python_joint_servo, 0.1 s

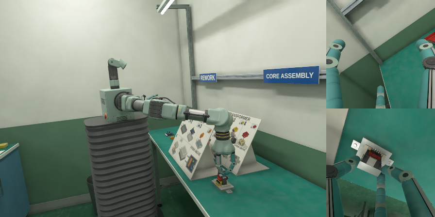R joints 83 85 -97 49 -110 94 -145, 305 -768 83, 0 -1 -100, -18 -98 1, 32, tips 0 -53 147, 7 6 147, -8 5 147. L joints -8 39 27 144 -141 58 -103, 448 314 271, 94 -33 -7, -33 -94 -5, 142, tips 0 82 147, 71 -41 147, -71 -41 147. Torso joints 354. Base. Camera -260 -1467 520, 39 91 -16, 91 -40 -9
right.servo_j([1.455, 1.486, -1.692, 0.859, -1.921, 1.648, -2.525])
right.gripper.move(0.032)
right.move_thumb(0.000, -0.053, 0.147)
right.move_index(0.007, 0.006, 0.147)
right.move_middle(-0.008, 0.005, 0.147)
left.servo_j([-0.142, 0.673, 0.472, 2.510, -2.469, 1.019, -1.800])
left.gripper.move(0.142)
left.move_thumb(0.000, 0.082, 0.147)
left.move_index(0.071, -0.041, 0.147)
left.move_middle(-0.071, -0.041, 0.147)
torso.move(0.354)
base.move(0.000, 0.000, 0.000)

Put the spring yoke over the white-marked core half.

right.servo_j([1.439, 1.482, -1.696, 0.854, -1.900, 1.628, -2.520])
right.gripper.move(0.029)
right.move_thumb(0.000, -0.051, 0.147)
right.move_index(0.008, 0.004, 0.147)
right.move_middle(-0.007, 0.004, 0.147)
